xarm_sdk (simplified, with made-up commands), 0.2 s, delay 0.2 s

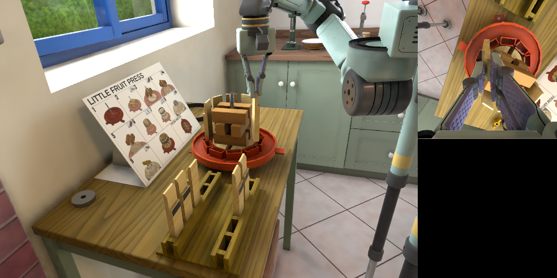R 496 0 1018, 1 1 -100, 91 41 1, 7. Base. Camera 329 721 1259, 35 -82 -46, -93 -36 -7
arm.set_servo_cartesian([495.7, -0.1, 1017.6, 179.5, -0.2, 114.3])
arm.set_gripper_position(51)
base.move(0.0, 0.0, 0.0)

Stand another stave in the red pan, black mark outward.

arm.set_servo_cartesian([505.9, -78.4, 1005.0, 180.0, 0.1, 124.7])
arm.set_gripper_position(2)
